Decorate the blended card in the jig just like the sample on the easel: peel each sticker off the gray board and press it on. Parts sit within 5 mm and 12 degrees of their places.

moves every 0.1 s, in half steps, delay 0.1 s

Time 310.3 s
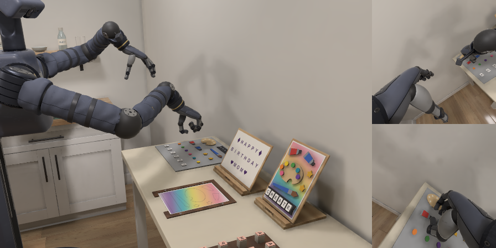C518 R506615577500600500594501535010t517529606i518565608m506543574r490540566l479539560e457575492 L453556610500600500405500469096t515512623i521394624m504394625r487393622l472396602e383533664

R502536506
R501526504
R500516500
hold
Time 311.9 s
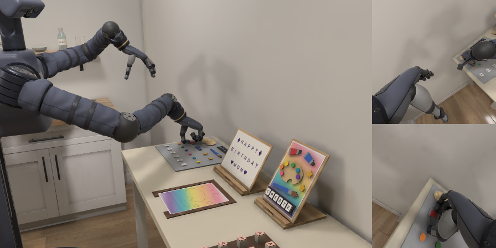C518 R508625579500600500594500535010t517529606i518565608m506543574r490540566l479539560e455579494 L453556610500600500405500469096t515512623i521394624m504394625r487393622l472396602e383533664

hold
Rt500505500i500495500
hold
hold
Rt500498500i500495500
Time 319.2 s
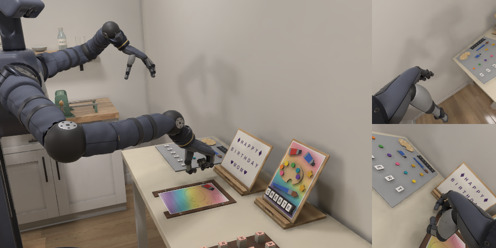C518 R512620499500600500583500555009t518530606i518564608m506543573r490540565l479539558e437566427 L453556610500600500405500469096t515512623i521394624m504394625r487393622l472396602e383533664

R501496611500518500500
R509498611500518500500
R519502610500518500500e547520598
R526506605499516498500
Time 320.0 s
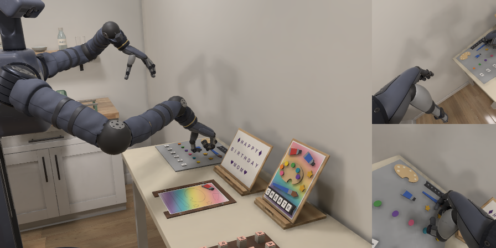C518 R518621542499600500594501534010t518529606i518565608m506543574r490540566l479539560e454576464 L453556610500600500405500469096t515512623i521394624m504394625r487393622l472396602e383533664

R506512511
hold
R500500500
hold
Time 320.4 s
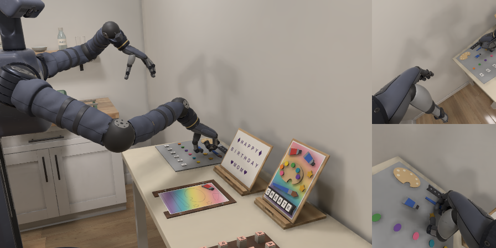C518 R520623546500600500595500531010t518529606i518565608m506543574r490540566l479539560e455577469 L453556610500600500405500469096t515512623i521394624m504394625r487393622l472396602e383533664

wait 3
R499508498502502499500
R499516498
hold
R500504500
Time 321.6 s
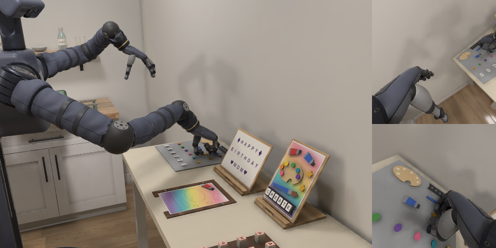C518 R520625546500600500595499530007t518530607i518563608m506543574r490540566l479539560e454578469 L453556610500600500405500469096t515512623i521394624m504394625r487393622l472396602e383533664

Rt500499500i500495500
Rt500499499i500499499
Rt500502498i500497498m500500498r500500499l500500499
Rt501505497i501497497m500500497r500500497l501500497
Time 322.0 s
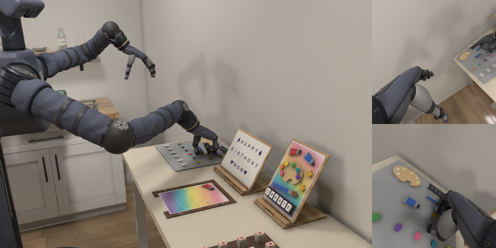C518 R520625546500600500595499530006t518530607i518559608m507543574r490540566l479539560e454578469 L453556610500600500405500469096t515512623i521394624m504394625r487393622l472396602e383533664

Rt500505498m500500497
R500496500i501496498m500500497r500500497
R500488500t500503498m500500497r500500497l500500497
R500484500m500500497r500500497
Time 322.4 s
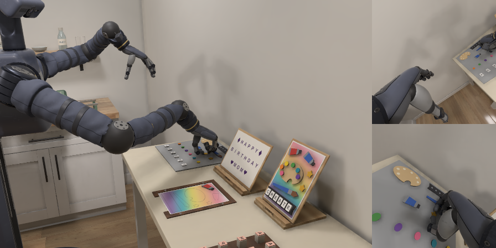C518 R520625546500600500595500530005t518532606i518561608m507544571r490540563l479539557e454578469 L453556610500600500405500469096t515512623i521394624m504394625r487393622l472396602e383533664

Rm500500497r500500497
Rm500500497r500500497l500501498
hold
Rm500500497r500501497l500501498
hold
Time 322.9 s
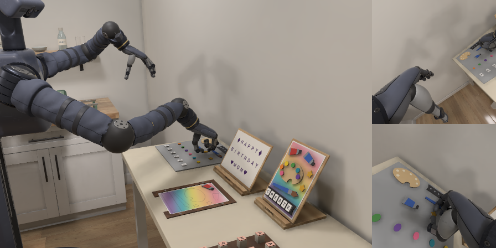C518 R520623546500600500595500530005t518532606i518561608m507544566r491540559l479540553e455577469 L453556610500600500405500469096t515512623i521394624m504394625r487393622l472396602e383533664

hold
R494492487i501495498m500501498r499501499l500501499
R487486473
R478484451501502502500
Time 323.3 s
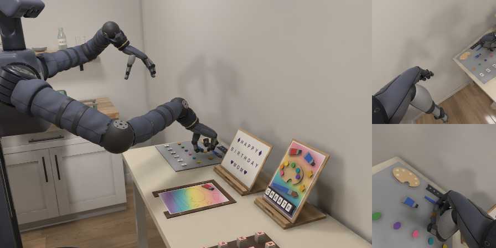C518 R519622544501600500595499530005t518532606i519561608m507544564r490541557l478541552e455577468 L453556610500600500405500469096t515512623i521394624m504394625r487393622l472396602e383533664

R472486433m500501499r500502499
R474488414500502500500e477488417
R477492402e470482409
R483496396498502501500e464478411
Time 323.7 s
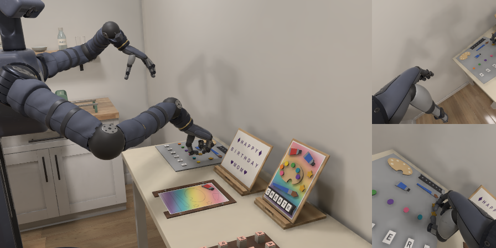C518 R514619529501600501596499529006t518532606i519561608m507545562r490543556l478542551e451576454 L453556610500600500405500469096t515512623i521394624m504394625r487393622l472396602e383533664

R491496396501502502500e463476418
R499496395501502502500e461474425
R504498396500502500500e461472433
R508500396500502500500
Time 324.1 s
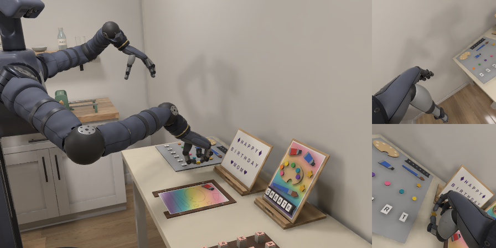C518 R512618507500600501596500528006t518532606i519561608m507545562r490543556l478542551e442571436 L453556610500600500405500469096t515512623i521394624m504394625r487393622l472396602e383533664

R512502395
R515502396501502502500
R515504398498504501500t499502499i500494497l500500499
R517506398
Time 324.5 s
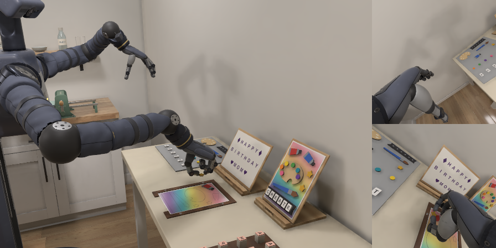C518 R514619485500600501597500526006t518532606i519561608m507545562r490543556l478542551e433565423 L453556610500600500405500469096t515512623i521394624m504394625r487393622l472396602e383533664

R518508400500502500500
R516510408
R512512422500502500500
R508514447
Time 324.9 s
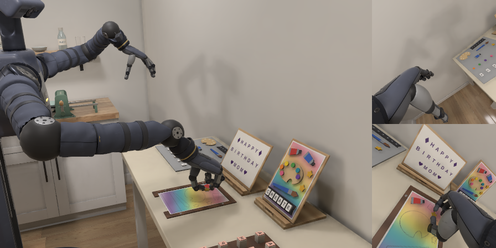C518 R517621464500600500597500525006t517532607i518560608m507545562r490543556l478542551e427560417 L453556610500600500405500469096t515512623i521394624m504394625r487393622l472396602e383533664

R504516467
R501518485
R501516496
R501514502
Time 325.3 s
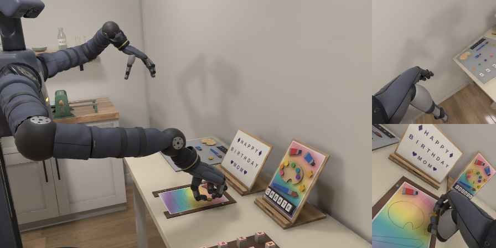C518 R518624458500600500597500524006t517532607i518560608m507545562r490543556l478542551e425559415 L453556610500600500405500469096t515512623i521394624m504394625r487393622l472396602e383533664

R501510502
hold
hold
hold
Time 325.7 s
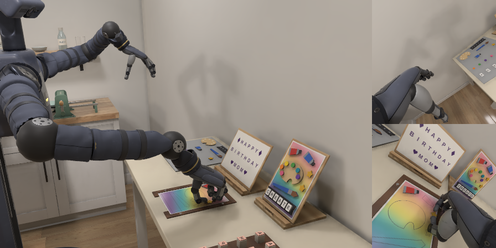C518 R518626458500600500597500524006t517532607i518560608m507545562r490543556l478542551e425560416 L453556610500600500405500469096t515512623i521394624m504394625r487393622l472396602e383533664

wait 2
R499500503500496500500
R497500505500494500500
R499500503500496500500
hold
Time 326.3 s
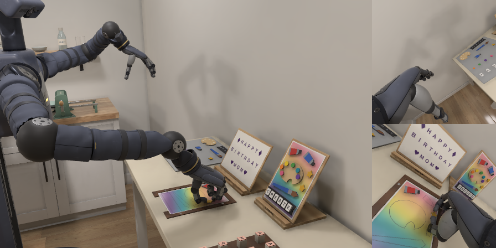C518 R518626458500600500596500526006t517532607i518560608m507545562r490543556l478542551e425560416 L453556610500600500405500469096t515512623i521394624m504394625r487393622l472396602e383533664

R500500500
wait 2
Rt500501499i500497499
Rt501500500i500499500
R500496500t500498500i500502500
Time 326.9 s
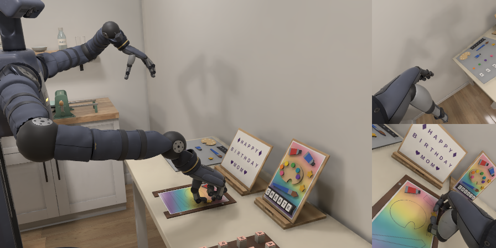C518 R518626459500600500596500527006t517532607i518560608m507545562r490543556l478542551e425560416 L453556610500600500405500469096t515512623i521394624m504394625r487393622l472396602e383533664

R497490499t500497500i500503500
R484488490t499494501i499506500m500500501r500500501l500500501
R473494482t500496500i499506500m500499505r500498504l500499503
R480502483m500498507r500499503l501497504
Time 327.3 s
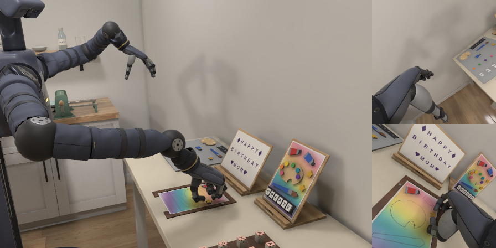C518 R517625458500600500596500527010t517529607i518563608m507545563r490543556l478542551e424559415 L453556610500600500405500469096t515512623i521394624m504394625r487393622l472396602e383533664

R492506494t500500499m500498507r500498506l501499504
R500508500m500499507r500499505
R501506502r500500504l500500502
Rr500500502l500500502
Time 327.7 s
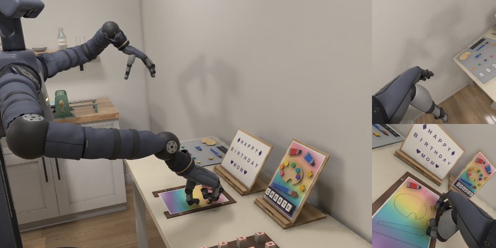C518 R514625456500600500596500527013t517526607i517567608m507543571r490541562l478540555e422557413 L453556610500600500405500469096t515512623i521394624m504394625r487393622l472396602e383533664

R498502501r500500502
R500504500l500500502
R500506500m500500501r500500502
R500506500
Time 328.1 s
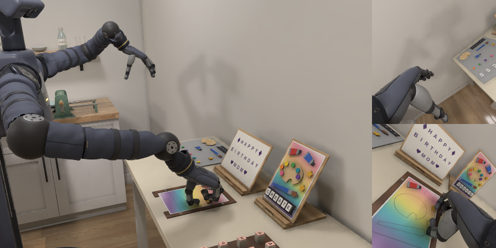C518 R514626456500600500596500527013t517527606i517567607m507543574r490541565l478540557e422557413 L453556610500600500405500469096t515512623i521394624m504394625r487393622l472396602e383533664

Ri500500501l501500501
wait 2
R500496500t500502500i500500501
R499488503t500504499i500497500m500500498r500500498l500500499
R500480513t501505498i501496498m500500497r500500497l500500497
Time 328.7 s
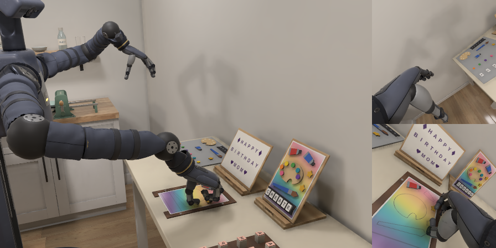C518 R514625456500600500596500527012t517527606i517567608m507543574r490541566l479540559e422557413 L453556610500600500405500469096t515512623i521394624m504394625r487393622l472396602e383533664

R502476527t501505498i501496498m500500497
R500480551500498500500t500498501i500501501m500500502r500500501l500499502
R498484570t500498502l500500502e522508516
R491488589l500500502
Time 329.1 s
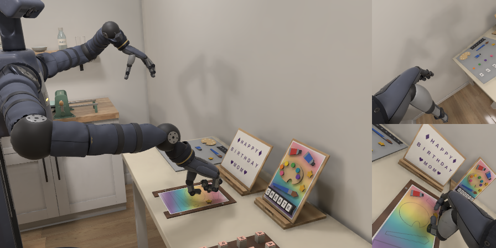C518 R514621464500600500596500528008t518531605i518564607m507543573r490540564l479539558e424558414 L453556610500600500405500469096t515512623i521394624m504394625r487393622l472396602e383533664

R486490599r500500501l500500501
R483492602500498500500
R481494603
R481496603
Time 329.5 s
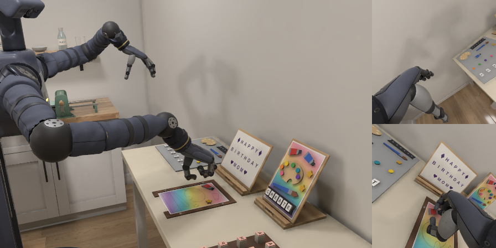C518 R512619485500600500596500528010t518529607i518565608m507543575r490540566l478539559e430562420 L453556610500600500405500469096t515512623i521394624m504394625r487393622l472396602e383533664

R481498603500498500500
R484498604
R485500604
R494500605e544524572
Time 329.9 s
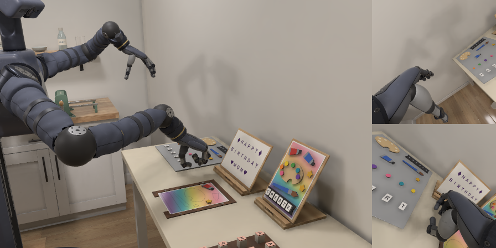C518 R508619507500600500596500529010t518529607i518565608m507543575r490540566l478539559e439570431 L453556610500600500405500469096t515512623i521394624m504394625r487393622l472396602e383533664

R504502604500498500500
R525504597
R544508584
R559510559
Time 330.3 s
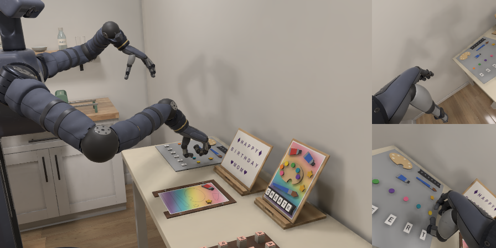C518 R512619528500600500595500530010t518529607i518565608m507543575r490540566l478539559e448575447 L453556610500600500405500469096t515512623i521394624m504394625r487393622l472396602e383533664

R562512535499498498500
R551516513
R534514501
R516510499
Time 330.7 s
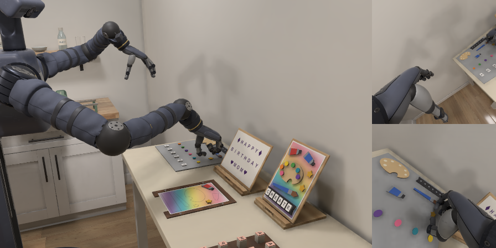C518 R523622535500600499595500531010t518529607i518565608m507543575r490540566l478539559e453576461 L453556610500600500405500469096t515512623i521394624m504394625r487393622l472396602e383533664

hold
hold
hold
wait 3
R499504498
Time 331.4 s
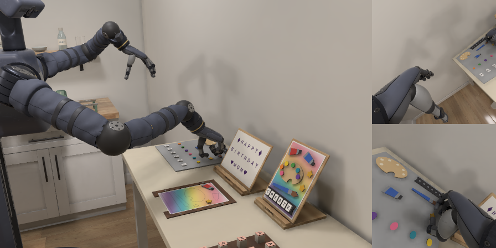C518 R525623535500600500595500531010t518529607i518565608m507543575r490540566l478539559e454576462 L453556610500600500405500469096t515512623i521394624m504394625r487393622l472396602e383533664

R499508496
R499512496501500502500
R499510498
R500506500
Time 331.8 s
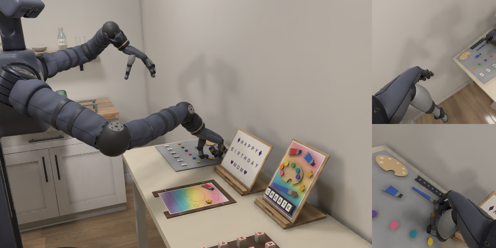C518 R524625534500600500595500531010t518529607i518565608m507543575r490540566l478539559e453577461 L453556610500600500405500469096t515512623i521394624m504394625r487393622l472396602e383533664

hold
hold
Rt500505500i500495500
hold
hold
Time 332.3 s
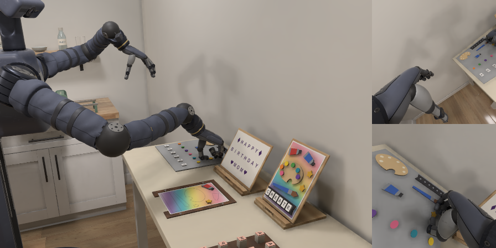C518 R524625534500600500595500531009t518530607i518565608m507543575r490540566l478539559e453577461 L453556610500600500405500469096t515512623i521394624m504394625r487393622l472396602e383533664

Rt500498499i501495500
Rt500498499i500499499
Rt500501498i500497498m500500498r500500499l501500499
Rt500503499i500497498m500500497r500500497l501500497
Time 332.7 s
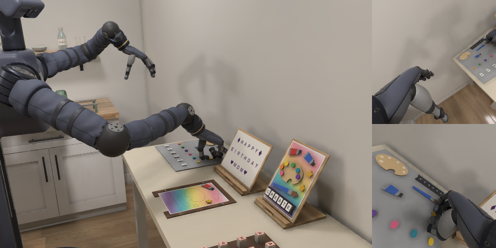C518 R525625534500600500595500531005t517531606i518560608m507543575r490540566l478539559e453577461 L453556610500600500405500469096t515512623i521394624m504394625r487393622l472396602e383533664

Rt501504499i501496499m500500497
Rt501504498i501495498m500500497r500500497
Rm500500497r500500497l501501498
R500496500m500500497l501501498
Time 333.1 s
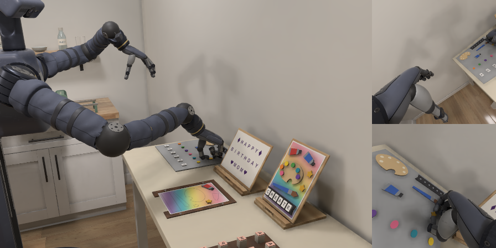C518 R524625534500600500595500531005t518532606i518560608m507543571r490540563l479539557e453577461 L453556610500600500405500469096t515512623i521394624m504394625r487393622l472396602e383533664

R500488500t500504498m500500497r500500497l500501498
R500484500
Rm500500497r500500497l500500498
hold
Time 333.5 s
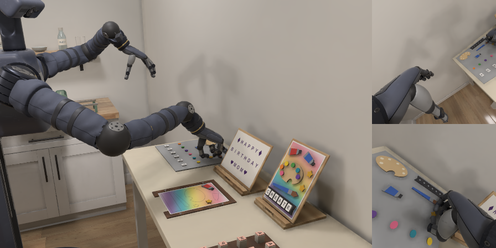C518 R524623534499600500595500531005t518532607i518560608m507543568r490540560l479540554e453576461 L453556610500600500405500469096t515512623i521394624m504394625r487393622l472396602e383533664

Rm500500497r500501497l500501498
hold
hold
R487492500m500501499r499501499l500501499
R470486497
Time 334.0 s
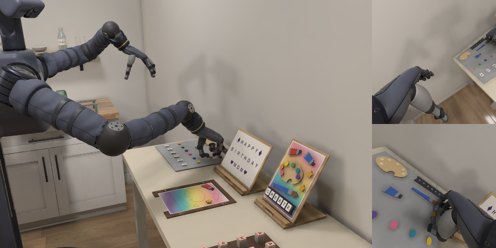C518 R524623534499600500595500531005t518532607i518560608m507543564r491541557l479541552e453576461 L453556610500600500405500469096t515512623i521394624m504394625r487393622l472396602e383533664

R449484487e489494459
R434486473500502500500
R434488446
R441490423
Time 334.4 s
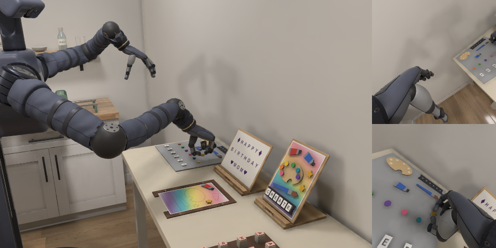C518 R515620532500600500595500530005t518532607i518560608m507544563r490542556l478542551e451576454 L453556610500600500405500469096t515512623i521394624m504394625r487393622l472396602e383533664

R463494405
R481496397
R497500394501502502500
R505500393
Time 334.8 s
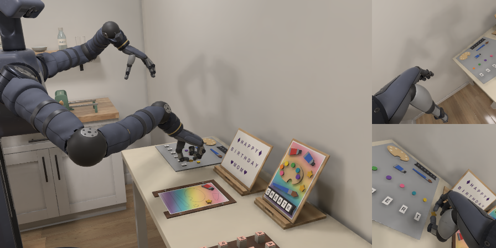C518 R506619513500600500595500530005t518532607i518560608m507544563r490542556l478542551e442572435 L453556610500600500405500469096t515512623i521394624m504394625r487393622l472396602e383533664

R511500393e456456437
R514500394
R516502394
R514504394500502500500
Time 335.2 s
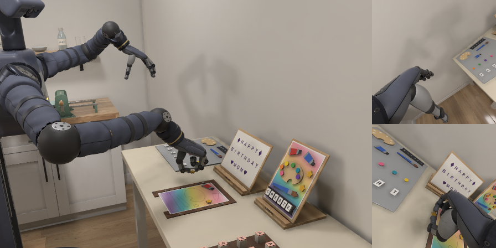C518 R507619490500600500596500529005t518532607i518560608m507544563r490542556l478542551e432564422 L453556610500600500405500469096t515512623i521394624m504394625r487393622l472396602e383533664

R512506395
R509508398
R504510408
R502510422
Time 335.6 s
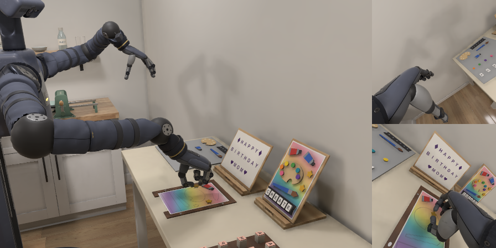C518 R510620468500600501596500528005t518532607i518560608m507544563r490542556l478542551e423557414 L453556610500600500405500469096t515512623i521394624m504394625r487393622l472396602e383533664

R498514444500502500500
R497516465
R498518486
R499518496
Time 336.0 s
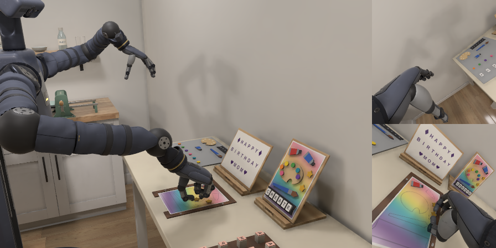C518 R509623455500600501596500528005t517532607i518560608m507544563r490542556l478542551e419553411 L453556610500600500405500469096t515512623i521394624m504394625r487393622l472396602e383533664

R498514501
R501508502
R501504502
hold
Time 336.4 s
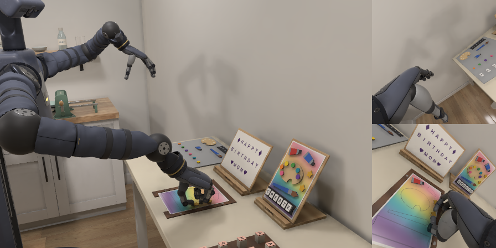C518 R509626455500600501596500527005t517532607i518560608m507544563r490542556l478542551e419554411 L453556610500600500405500469096t515512623i521394624m504394625r487393622l472396602e383533664

hold
hold
hold
Rt500502499i500497499r500501500
Rt499500500i500499500r500500499
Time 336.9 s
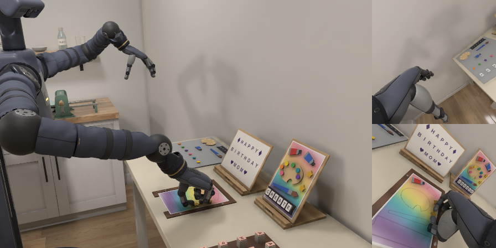C518 R509626455500600501596500527005t517532607i518560608m507544563r490542556l478542551e419554411 L453556610500600500405500469096t515512623i521394624m504394625r487393622l472396602e383533664

R500494500t500498500i500502500r500499500
R497488499t500497500i500503500r500499500
R484490490t500495501i499506500m500500501r500500501
R474494483t500496500i499505500m500499505r500500503l500499501
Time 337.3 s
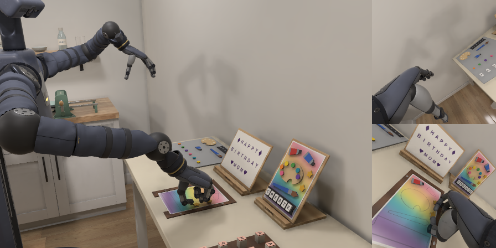C518 R509625455500600501596500528008t517530607i518562608m507544563r490541556l478542551e419553411 L453556610500600500405500469096t515512623i521394624m504394625r487393622l472396602e383533664

R479502486m500499507r500499503l501498505
R492506494m500499507r500499507l500498504
R500508500m500500506l501498504
R500506500r500500503l501498503
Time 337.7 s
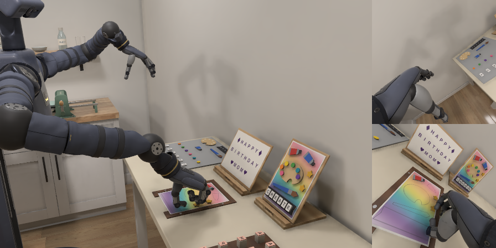C518 R505625452500600501596500527013t517527607i517567608m507543571r490540561l478540555e416550409 L453556610500600500405500469096t515512623i521394624m504394625r487393622l472396602e383533664

R500504500r500500502l501499503
Rr500500502
R500504500i500501500
R500506500r500500502l500501501
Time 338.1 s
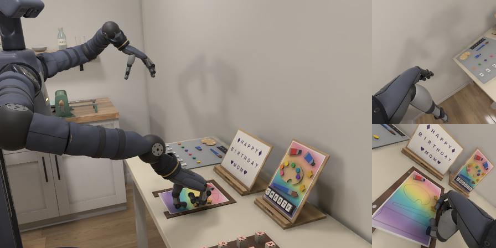C518 R505626452500600501596500527013t517527607i517567608m507543574r490540565l479538558e416551409 L453556610500600500405500469096t515512623i521394624m504394625r487393622l472396602e383533664

Rr500500501
hold
Rl500500501
Ri500501502
Rt500502500i500499502
R498494501t500503499i500499500r500500499l500500499
R499486503t500505498i500497499m500500497r500500497l501500497
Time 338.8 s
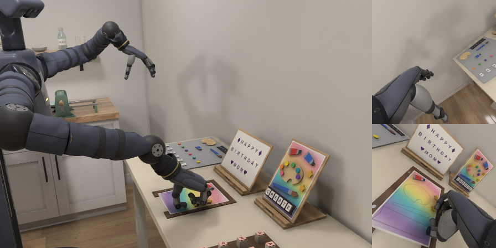C518 R505626452500600501596500527013t517527607i518566607m507543574r490540566l479539560e416551409 L453556610500600500405500469096t515512623i521394624m504394625r487393622l472396602e383533664

R502480514t501505498i501496498
R502478531m500500497r500500497l501501497
R502480558500498500500t500497501i500502501m499500503r500500502l500500502
R505484578t499497502i499502502r500500502l500500502
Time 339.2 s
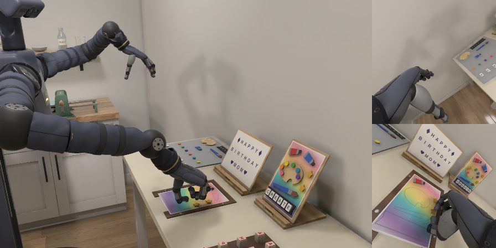C518 R505622456500600501596500527006t518532605i518563606m507543571r490540563l479539557e416551409 L453556610500600500405500469096t515512623i521394624m504394625r487393622l472396602e383533664

R506488597500498500500
R508490609500498500500t500499501r500500501l500500501e550542538
R508490615499496498500r500500501l500500501e558542548
R508492615
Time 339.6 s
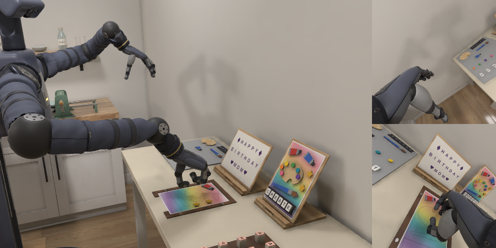C518 R507620475499600501596500529010t517529607i517565608m506543574r490540565l479539559e424558415 L453556610500600500405500469096t515512623i521394624m504394625r487393622l472396602e383533664

R506496614500498500500
R506498614500498500500
R508498613500496500500
R506500614
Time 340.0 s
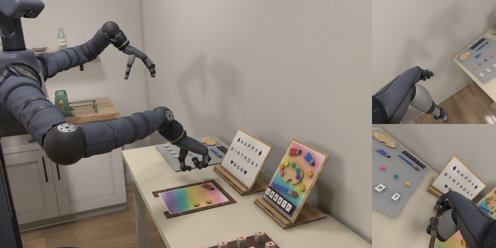C518 R509618499500600500595500531010t517529607i517565608m506543574r490540566l479539559e436568427 L453556610500600500405500469096t515512623i521394624m504394625r487393622l472396602e383533664

R506500614500498500500
R506500614500498500500e546522590
R508502613500498500500e543516593
R508502613499496498500e537514595
